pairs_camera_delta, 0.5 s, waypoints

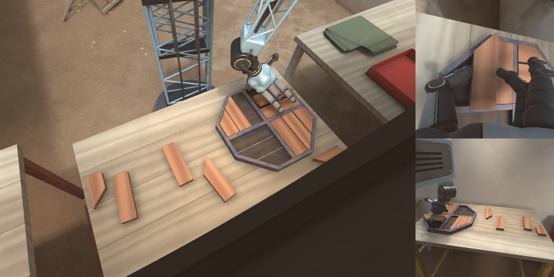R 277 -202 936, 58 30 76, 45 65 -60, 49, tips 0 -37 175, 30 98 175, 0 35 177, -30 94 177. Base. Camera 1586, 1 -48 -88

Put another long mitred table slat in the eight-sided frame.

position x=-2 y=+7 z=+12 grip=-14 thumb thumb_x=+0 thumb_y=+26 thumb_z=-8 index index_x=+0 index_y=+0 index_z=+0 middle middle_x=+0 middle_y=-39 middle_z=-14 ring ring_x=+0 ring_y=+0 ring_z=+0 | base forward=+0 left=+0 turn_left=+0.0
